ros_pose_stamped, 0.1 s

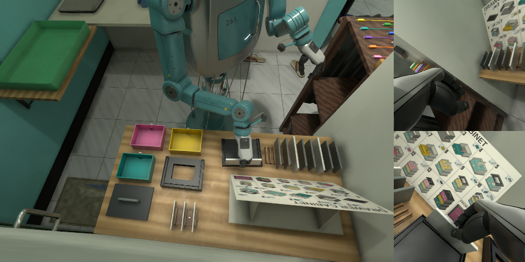R 461 -254 76, 4 -1 -100, 77 -64 4, 2, tips 16 38 124, 21 55 125, 4 55 126. L 390 152 227, 8 7 -99, -96 -25 -9, 16, tips 15 -31 124, 21 -62 125, 4 -62 125. Base. Camera 601 -555 878, -40 26 -88, 63 77 -6
right_pose: {position: {x: 0.4611, y: -0.2537, z: 0.0758}, orientation: {x: 0.905, y: 0.424, z: 0.017, w: 0.014}}
right_gripper: {position: 0.0018}
right_thumb: {thumb_x: 0.0157, thumb_y: 0.0380, thumb_z: 0.1242}
right_index: {index_x: 0.0211, index_y: 0.0548, index_z: 0.1251}
right_middle: {middle_x: 0.0044, middle_y: 0.0548, middle_z: 0.1255}
left_pose: {position: {x: 0.3904, y: 0.1517, z: 0.2273}, orientation: {x: -0.791, y: 0.610, z: -0.011, w: 0.051}}
left_gripper: {position: 0.0163}
left_thumb: {thumb_x: 0.0153, thumb_y: -0.0310, thumb_z: 0.1244}
left_index: {index_x: 0.0211, index_y: -0.0622, index_z: 0.1254}
left_middle: {middle_x: 0.0042, middle_y: -0.0624, middle_z: 0.1254}
base: {forward: 0.0000, left: 0.0000, turn_left: 0.000}

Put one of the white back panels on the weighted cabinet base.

right_pose: {position: {x: 0.4615, y: -0.2529, z: 0.0732}, orientation: {x: 0.905, y: 0.425, z: 0.006, w: 0.021}}
right_gripper: {position: 0.0000}
right_thumb: {thumb_x: 0.0173, thumb_y: 0.0533, thumb_z: 0.1186}
right_index: {index_x: 0.0203, index_y: 0.0450, index_z: 0.1213}
right_middle: {middle_x: 0.0046, middle_y: 0.0494, middle_z: 0.1232}
left_pose: {position: {x: 0.3903, y: 0.1519, z: 0.2271}, orientation: {x: -0.791, y: 0.610, z: -0.012, w: 0.051}}
left_gripper: {position: 0.0164}
left_thumb: {thumb_x: 0.0154, thumb_y: -0.0308, thumb_z: 0.1244}
left_index: {index_x: 0.0210, index_y: -0.0622, index_z: 0.1247}
left_middle: {middle_x: 0.0043, middle_y: -0.0626, middle_z: 0.1255}
base: {forward: 0.0001, left: 0.0001, turn_left: 0.000}
